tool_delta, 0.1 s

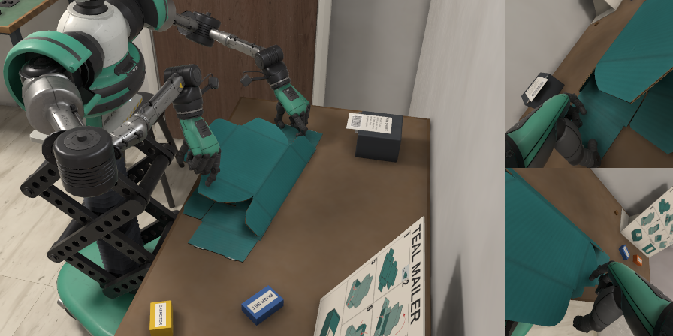R -149 764 945, -38 92 -2, 75 30 -60, 50, tips 15 2 124, 15 91 125, 6 44 74, -10 40 66, -21 39 60. L 90 860 1223, 1 100 0, -65 1 76, 32, tips 15 -14 108, 16 -79 109, 6 -43 74, -10 -41 66, -21 -39 60. Base. Camera 861, -1 63 78, 100 2 0

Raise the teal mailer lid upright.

R502499506501499500499t500500500i500499500m499500500r500501500l500500500 L499502513498500500502t502500503i499497502m500500500r500500500l500500499
